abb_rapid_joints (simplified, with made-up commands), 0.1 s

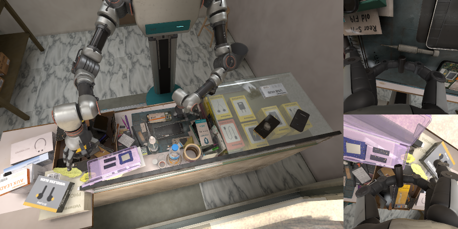R joints 63 34 -38 67 42 -95 75, 759 -478 269, 30 -11 -95, 44 -87 23, 7, tips 0 -16 128, 23 77 145, 0 9 129, -23 77 145. L joints 51 9 -72 70 -134 93 -33, 516 29 4, 0 15 -99, 2 -99 -15, 7, tips 0 15 128, 23 -96 135, 0 -10 130, -23 -96 135. Torso joints 748. Base. Camera 1035 -167 1004, -48 11 -87, 19 98 1
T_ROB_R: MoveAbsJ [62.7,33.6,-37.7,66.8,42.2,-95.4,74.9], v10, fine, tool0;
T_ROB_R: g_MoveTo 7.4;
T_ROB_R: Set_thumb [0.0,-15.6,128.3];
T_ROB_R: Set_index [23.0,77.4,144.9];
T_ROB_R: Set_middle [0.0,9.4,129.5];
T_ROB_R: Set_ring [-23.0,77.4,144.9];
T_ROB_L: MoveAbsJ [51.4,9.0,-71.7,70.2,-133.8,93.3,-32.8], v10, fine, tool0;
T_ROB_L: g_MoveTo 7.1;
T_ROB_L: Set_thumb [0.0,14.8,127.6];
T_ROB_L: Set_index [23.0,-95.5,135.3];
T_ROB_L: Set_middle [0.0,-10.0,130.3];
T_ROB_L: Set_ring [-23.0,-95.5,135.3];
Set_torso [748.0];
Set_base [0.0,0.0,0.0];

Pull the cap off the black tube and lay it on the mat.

T_ROB_R: MoveAbsJ [62.9,33.4,-38.0,66.2,41.9,-95.4,74.7], v30, fine, tool0;
T_ROB_R: g_MoveTo 0.0;
T_ROB_R: Set_thumb [0.0,-1.8,121.0];
T_ROB_R: Set_index [23.0,78.1,145.0];
T_ROB_R: Set_middle [0.0,-12.6,114.0];
T_ROB_R: Set_ring [-23.0,78.1,145.0];
T_ROB_L: MoveAbsJ [51.4,9.0,-71.7,70.1,-133.9,93.3,-32.8], v10, fine, tool0;
T_ROB_L: g_MoveTo 0.0;
T_ROB_L: Set_thumb [0.0,3.8,121.6];
T_ROB_L: Set_index [23.0,-99.5,132.3];
T_ROB_L: Set_middle [0.0,8.0,118.3];
T_ROB_L: Set_ring [-23.0,-99.5,132.3];
Set_base [0.0,-0.1,0.0];
